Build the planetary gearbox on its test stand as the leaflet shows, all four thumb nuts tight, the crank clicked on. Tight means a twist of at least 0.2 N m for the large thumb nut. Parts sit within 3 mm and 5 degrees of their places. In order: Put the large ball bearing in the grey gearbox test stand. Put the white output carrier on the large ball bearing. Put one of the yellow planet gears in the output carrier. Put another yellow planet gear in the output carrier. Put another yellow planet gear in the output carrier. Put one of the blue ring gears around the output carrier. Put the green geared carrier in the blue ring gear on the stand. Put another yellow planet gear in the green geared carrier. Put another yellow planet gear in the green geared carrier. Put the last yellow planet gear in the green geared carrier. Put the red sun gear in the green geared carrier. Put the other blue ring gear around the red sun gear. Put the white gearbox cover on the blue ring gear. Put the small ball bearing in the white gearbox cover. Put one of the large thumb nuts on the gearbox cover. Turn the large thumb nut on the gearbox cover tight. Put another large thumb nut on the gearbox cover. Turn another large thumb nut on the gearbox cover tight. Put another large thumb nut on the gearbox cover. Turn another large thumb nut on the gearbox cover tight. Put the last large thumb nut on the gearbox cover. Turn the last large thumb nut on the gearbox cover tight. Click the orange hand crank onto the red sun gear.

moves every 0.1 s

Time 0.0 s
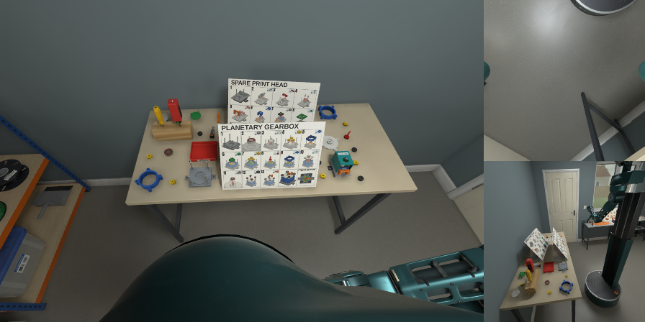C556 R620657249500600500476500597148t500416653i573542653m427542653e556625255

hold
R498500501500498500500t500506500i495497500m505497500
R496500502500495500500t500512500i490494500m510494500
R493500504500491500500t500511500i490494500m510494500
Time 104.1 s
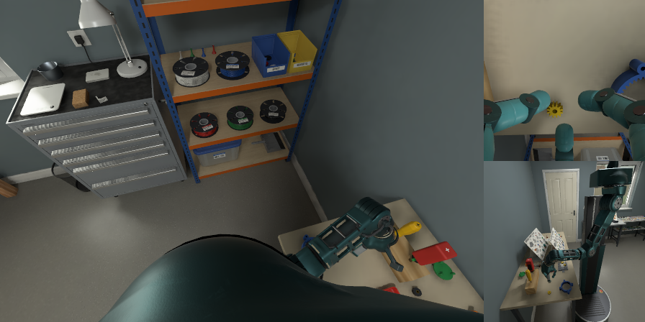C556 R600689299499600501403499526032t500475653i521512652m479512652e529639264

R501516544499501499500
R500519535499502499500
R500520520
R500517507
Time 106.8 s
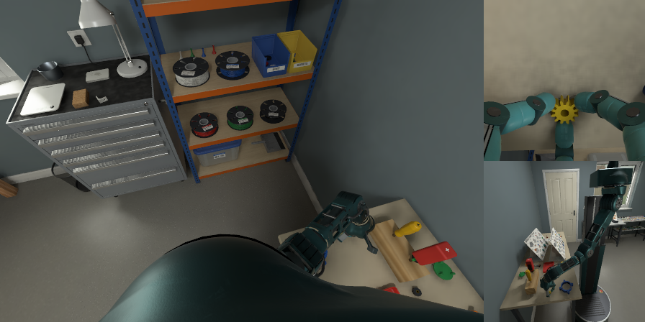C556 R600709311500600500404500528023t500481653i517510653m482510653e535633275

Rt500512494i485491491m515492492
Rm514492492
hold
hold
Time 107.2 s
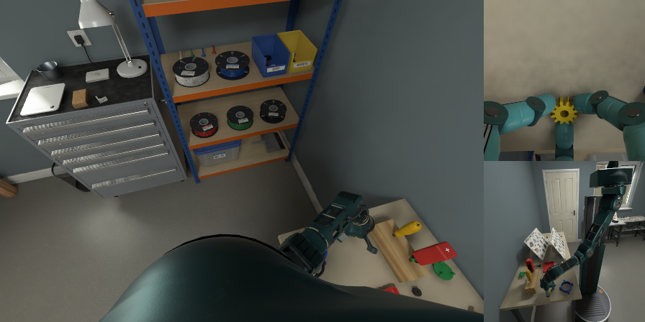C556 R600709311500600500404500528021t500481652i516509652m484509652e535633275

R500490500
R500480499
R500473497
R499471492
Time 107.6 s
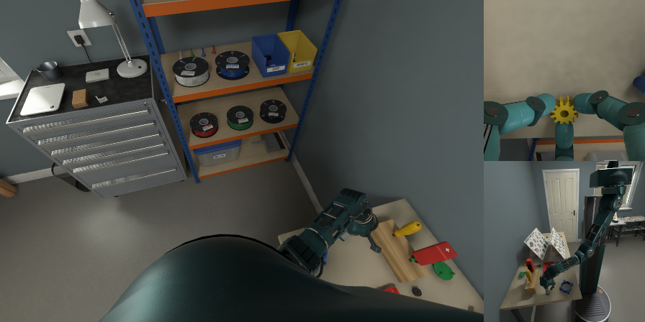C556 R600702311500600500404500528021t500481652i516509652m484509651e533635273

R499473478500499500500
R498477464
R496481455500499501500
R495484452
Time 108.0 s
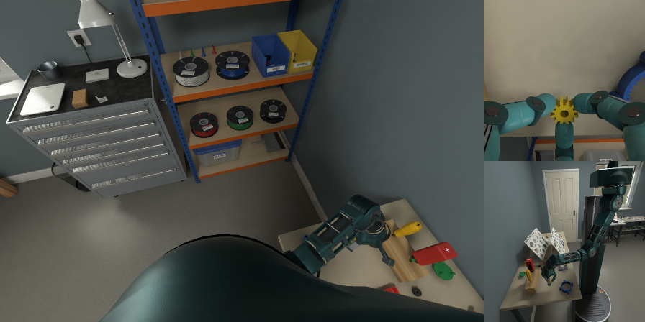C556 R599692298500600500404500527021t500482652i516509652m484509651e528640264

R494485451
R493485451500500500500
R492484452
R491484452
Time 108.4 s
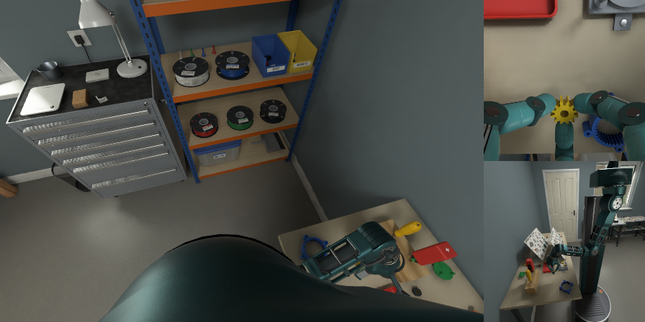C556 R596685277500600501404500526021t500482652i516509652m484509651e521644254

R490485452
R489486452
R487487453499500500500
R486488453498500500500
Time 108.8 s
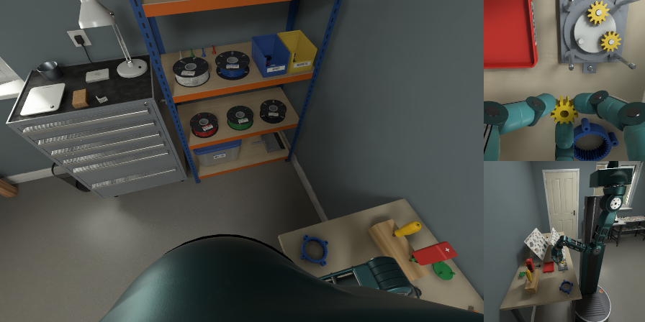C556 R592679257500600501404500526021t500482652i516509652m484509651e514646248

R486493456498500501500
R487499462
R492506475499499501500
R496511487
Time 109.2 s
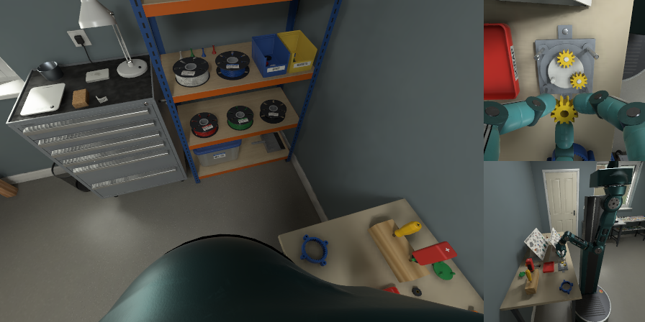C556 R587678242499600499403499526021t500482652i516509652m484509651e509647245

R499508496
hold
hold
R500500500
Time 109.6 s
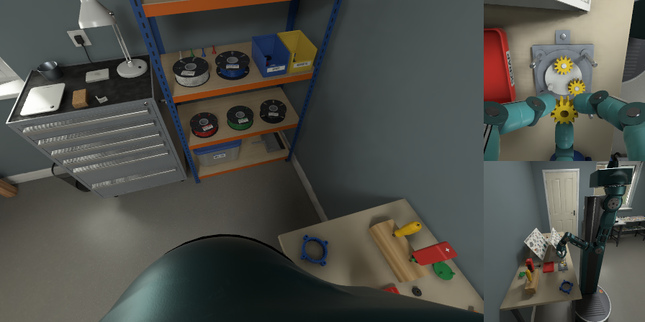C556 R586680240499600499403499525021t500482652i516509652m484509651e508647245

hold
R500500500500503500500
R501501501500506500500
R502502502500509500500
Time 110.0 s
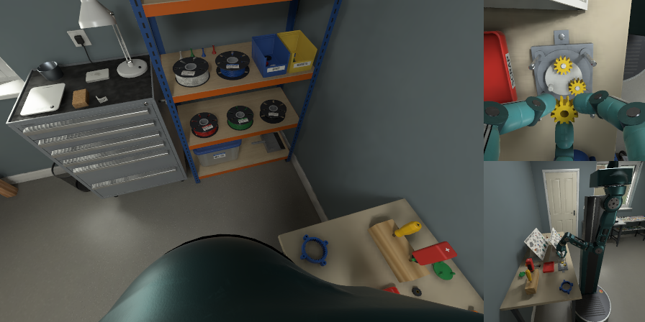C556 R586681241499600499404499529021t500482652i516509652m484509651e509647245

R502502502500512499500
R502502502500515499500
R503502502499517500500
R503502502499518500500
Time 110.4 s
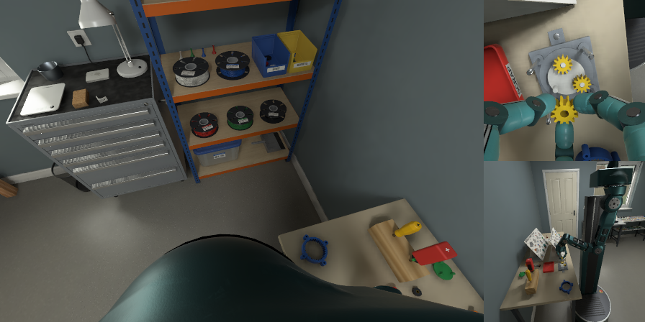C556 R588682241499600498414500551021t500482652i516509652m484509651e511646245

R503503503500519500500
R503503503500519500500
R503502503500518500500
R502503503499518500500m512492493
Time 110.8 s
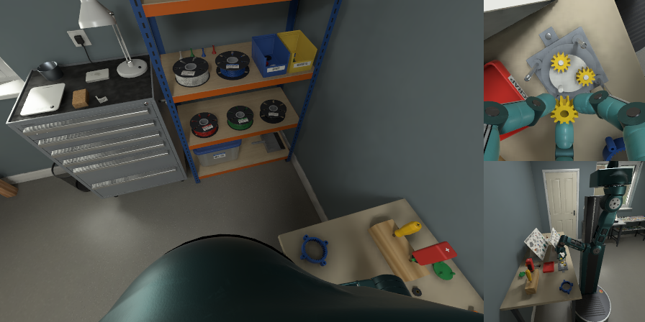C556 R589683243499600499431500572021t500481652i516509652m484509651e514646247

R502503503499518500500
R503503502500518500500
R503503502500518500500
R502503502500518500500
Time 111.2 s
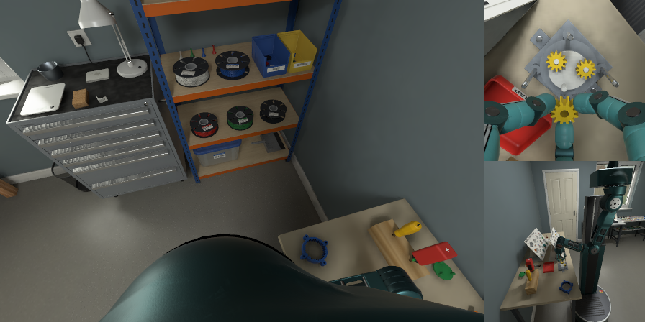C556 R590684243499600498450501586021t500482652i516509652m484509651e519645248

R502504502500518500500
R502505502500517500500
R502508502500514500500
R501517502500508501500
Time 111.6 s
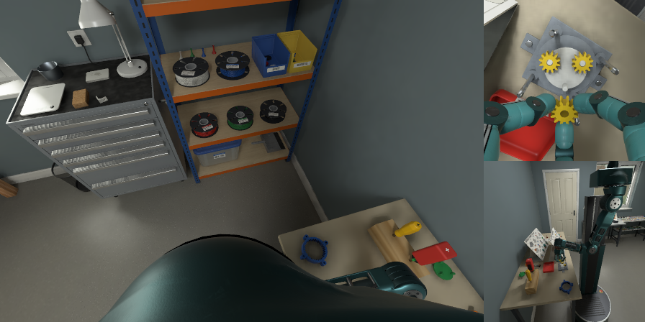C556 R591687244499600499473501596021t500482652i516509652m484509651e523644249

R501525501
R500526500500500500500
R500521500
R500511500t500511494i486491492m512492494
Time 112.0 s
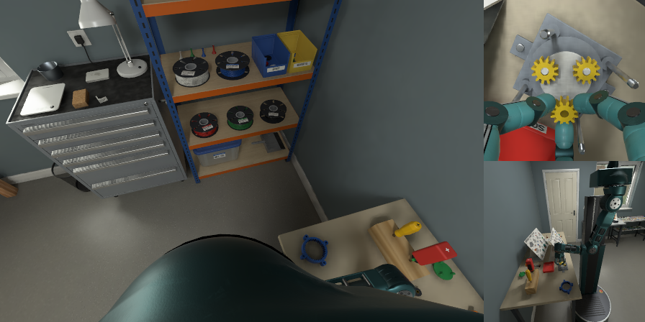C556 R591697245498600499474501597021t500482652i516509652m484509651e523644249

hold
R499500500
hold
R500500500
R500501500
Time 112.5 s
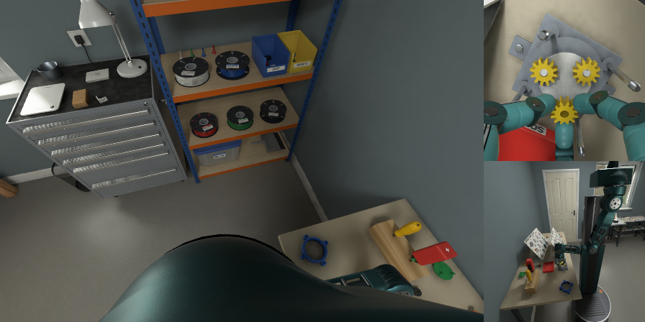C556 R591697245499600499474501597021t500482651i516509652m484509652e522644249

R500502500501501500500
R500502500
R500502500
R500503500
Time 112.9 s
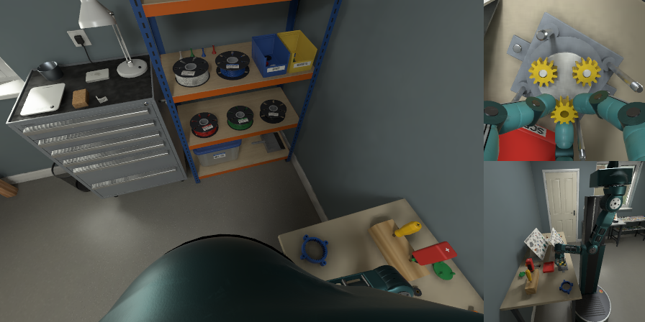C556 R591698245499600500475500597021t500482651i516509652m484509652e522644249

R500503500t500511495i486491492m512491493
Ri486491492m512491493
Ri486491492m512491493
Ri486491492m512491493
Ri486491492m512491493
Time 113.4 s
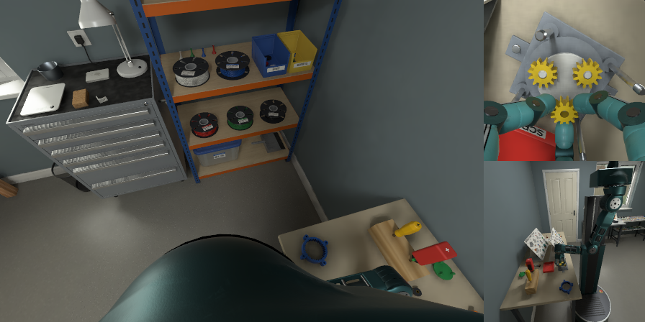C556 R591699245498600500475500597021t500482652i516509652m484509651e522644249

Ri486491492m512491493
R500501500501500500500i486491492m512491493
R500503500i486491492m512491493
R500504500i486491492m512491493
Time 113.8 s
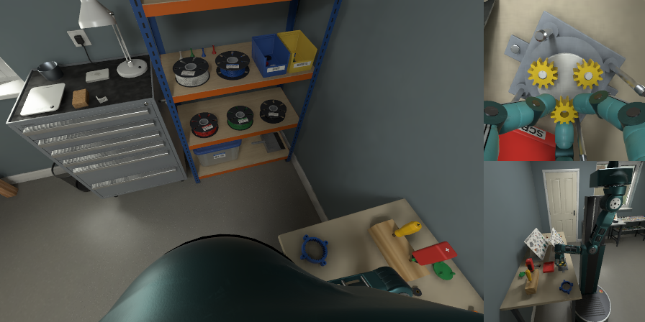C556 R591700245498600500475499597020t500482652i516509652m484509651e522644249

R499504500i486491492m512491494
R499504500i486491492m512491494
Ri486491492m512491494
R500501500i486491492m512491493
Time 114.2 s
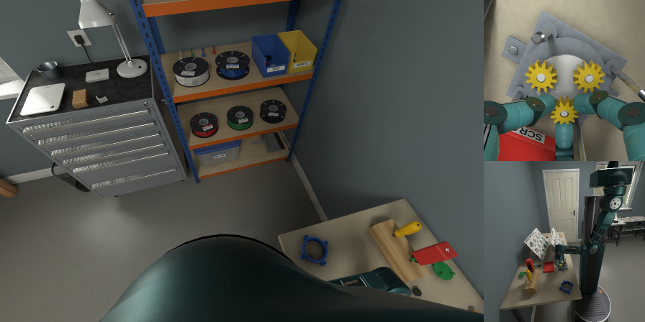C556 R591701245498600500475499597021t500482652i516509652m484509652e522644249

Ri486491492m512491493
Ri486491492m512491493
R500500500i486491492m512491493
R500500500500499500500i486491492m512491493
R500500500500497500500i486491492m512491493
R499500501500495500500i486491492m512491493
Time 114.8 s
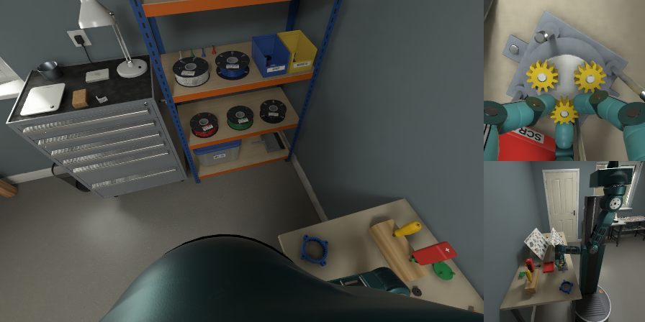C556 R591701245498600500472499596020t500482652i516509652m484509652e522644249

R499500501500496500500t500511496i486491492m512491494
Ri486491492m512491494
Ri486491492m512491493
Rt500511495i486491492m512491493
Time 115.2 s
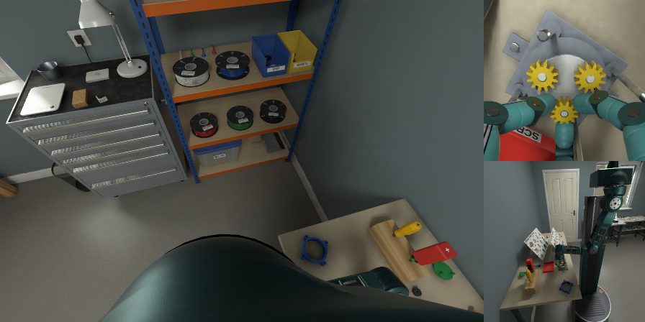C556 R590701245498600500470499595021t500481652i516509652m484509652e521644249

Rt500508496i489493494m509493495
Rt500503499i496498499m503498499
Rt500499500i501500500m499500500
Rt500499500m499501500
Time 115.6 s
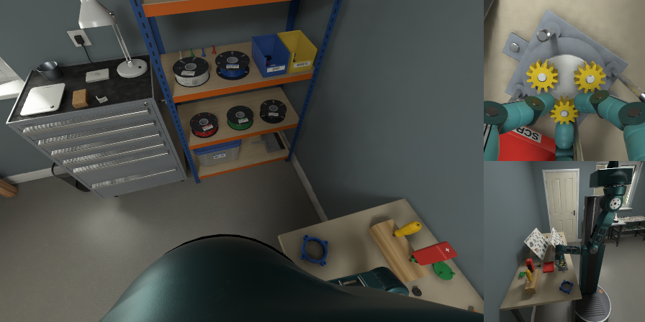C556 R590701245498600500470499595023t500480652i517510653m482510652e521644249

Rt500498500i501501500m499501500
Rt500498500i502501500m498501500
Rt500496500i503502500m497502500
Rm498501500
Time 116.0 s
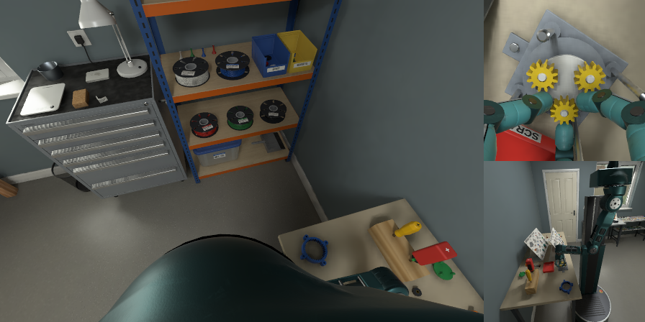C556 R590701245498600500470499595029t500477652i519511652m480511652e521644249

hold
hold
R500499500
R500494500
R500487500t500501500i500500499
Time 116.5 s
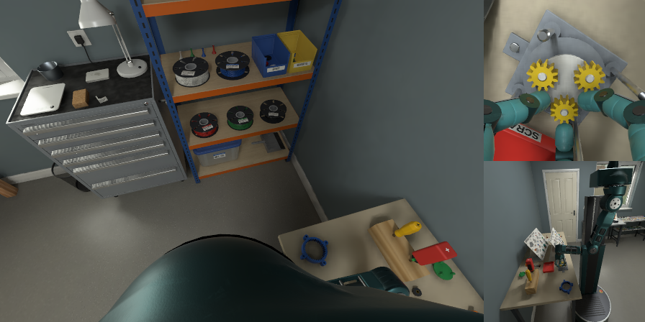C556 R590700245498600500470499595031t500476652i521512653m480512652e521644249

R500480500t500500499
R500474500t500499500i501500500m499500500
R500470500t500499500
R500470500
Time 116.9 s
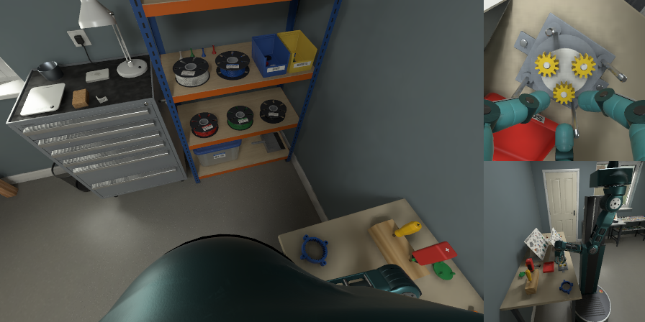C556 R590692245499600500470499595031t500475652i521512652m479512652e522644249

R500481500
R500493500
hold
hold
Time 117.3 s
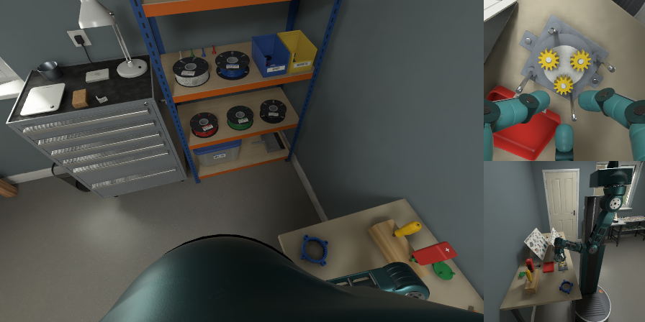C556 R590685245499600500470499595032t500475652i521512652m479512652e523644249

R499497507500496500500t500497500i503502500m497502500
R497493515500492499500t500491500i508505500m492505500
R496490523500488499500t500486500i512507500m488507500
R495489529500486499500t500483500i515509500m485509500
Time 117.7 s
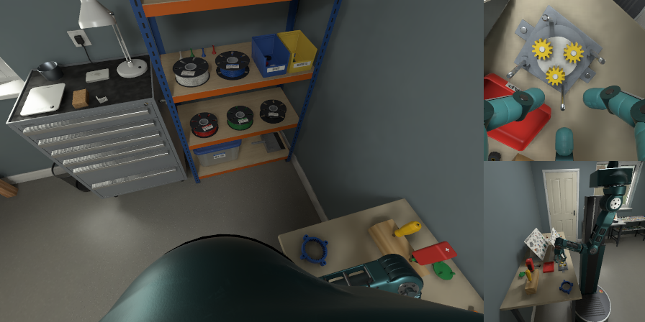C556 R589683250499600500460500592048t500467652i527516652m473516652e522644250

R494491533500483499500t500483500i516509500m484509500
R493494535500482499500t500483500i516510500m483510500
R491500535500482499500t500484500i516509500m484509500
R490505535501482499500t500489500
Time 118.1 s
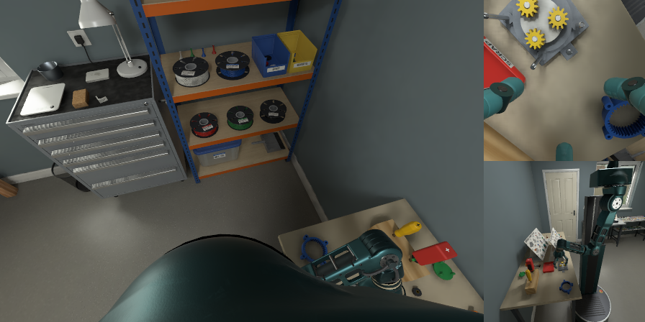C556 R586680265501600499438501579091t500446652i546527653m453527653e518645253

R487510534501482500500
R485512534501482501500i502501500
R482514533501482501500
R481513533501482500500
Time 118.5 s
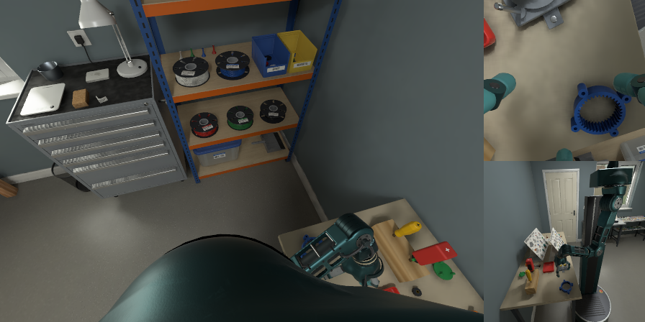C556 R580685279500600500420500560103t500440652i552530653m448530652e513645254

R480513533500482500500
R481513532500482500500
R482514528500483501500
R485515521500485501500
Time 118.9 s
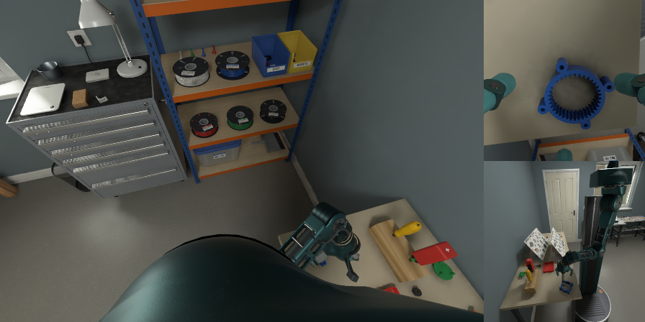C556 R572691292500600499407500537104t500440652i552530653m448530652e509646254

R491517512501491500500
R497517504
R500511500501499500500
hold
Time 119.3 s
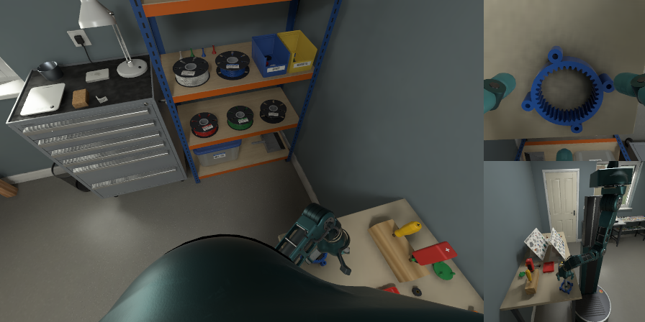C556 R570697295500600500404500529104t500440652i552530653m448530652e508646253

R500500500500500500500
hold
R500501500
R500509500
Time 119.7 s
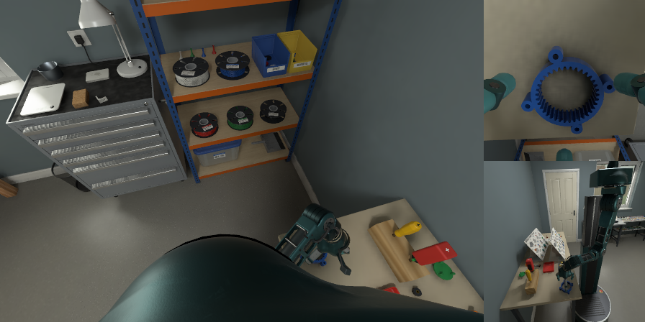C556 R570697295500600500404500529104t500440652i552530653m448530652e508646253

R499517500
R499520500
R500519500
R500515500
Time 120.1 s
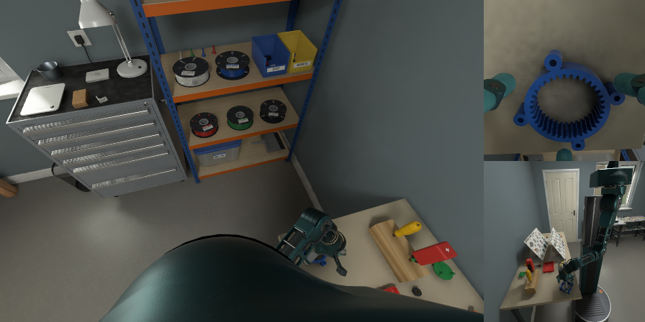C556 R570705295500600500404500529104t500440652i552530653m448530652e507646253

R500510500
R500505500
hold
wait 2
Rt500506500i496498500m504497500
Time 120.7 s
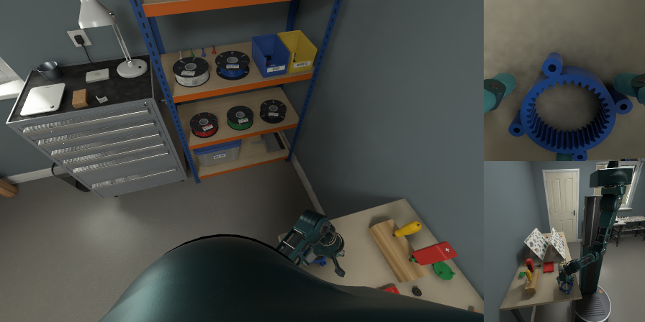C556 R570707295500600500404500529103t500440652i552530653m448530652e507646253

hold
Ri496498500
Ri496498500m504497500
Ri496498500m504497500
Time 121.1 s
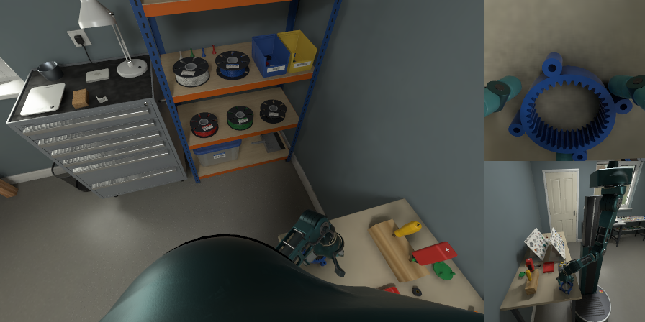C556 R570707295500600500404500529092t500446652i547527653m453527652e507646253

Rt500501500i496498500m504497500
Rt500504500i496498500m504497500
Rt500505500i499500500m501500500
Rt500505500
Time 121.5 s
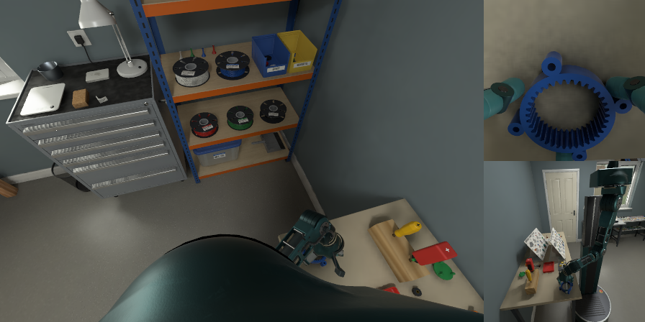C556 R570707295500600500404500529087t500450652i546526653m455526652e507646253

Rt500505500
Rt500505500
Rt500501500
Rt500503500i494496500m506496500
Rt500508499i488493499m512493499
Rt500512498i484491498m516491498
hold
hold
Rt500510498
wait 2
R500489500
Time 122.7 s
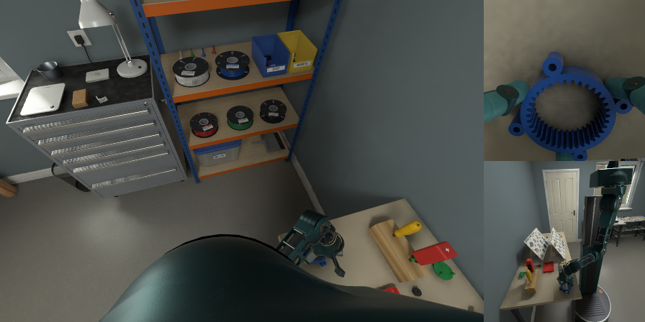C556 R570707295500600500404500529082t500454652i545526653m456525653e507646253

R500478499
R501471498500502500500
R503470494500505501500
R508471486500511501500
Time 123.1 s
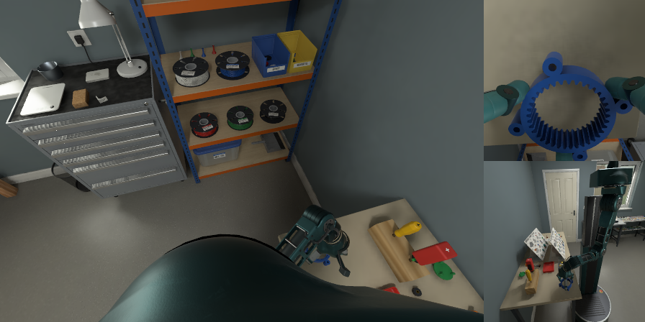C556 R570697294500600500405500532082t500454652i545526653m456525653e508646253

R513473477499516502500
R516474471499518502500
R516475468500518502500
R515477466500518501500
